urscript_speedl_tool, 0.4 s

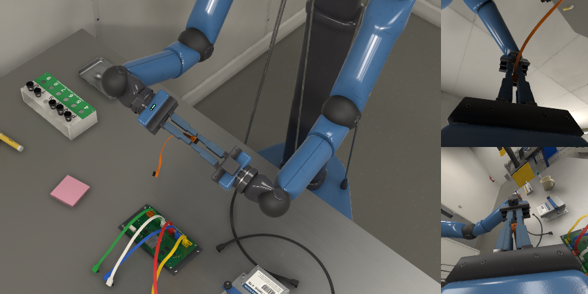R -22 1288 1100, 80 24 -54, -59 44 -68, 13. L 1 1304 1090, -80 -23 56, -60 44 -67, 14. Camera 1589, 3 77 64, 100 -4 0

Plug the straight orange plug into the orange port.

speedl(in_tool([-0.002, 0.001, -0.014, -0.01, -0.01, -0.03]), a=5) # right
rq_move(255) # right
speedl(in_tool([0.000, -0.001, -0.018, 0.00, 0.00, 0.00]), a=5) # left
rq_move(188) # left
